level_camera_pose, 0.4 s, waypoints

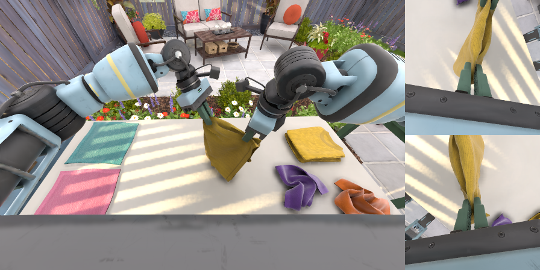R 137 330 258, -15 98 9, 48 0 88, 7. L 23 331 328, 46 85 -26, -50 0 -87, 7. Base. Head 0 52. Camera 1362, 0 78 62, 100 0 0
R534583314485598509548500588007 L506583332546585474450500413007 B500500500 E500500

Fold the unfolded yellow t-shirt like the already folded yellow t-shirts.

R539582328483598506527499596006 L508582338550585486472501404006 E501500
